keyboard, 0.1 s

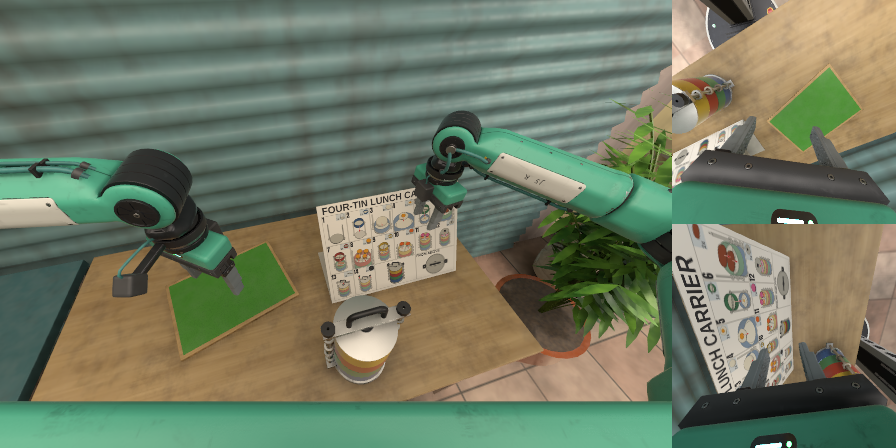R 214 437 413, 0 100 0, 38 0 -93, 43. L -214 397 225, 0 100 1, -93 0 37, 80. Base. Head 0 48. Camera 719, 0 74 67, 100 0 0

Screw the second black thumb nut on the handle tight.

esc
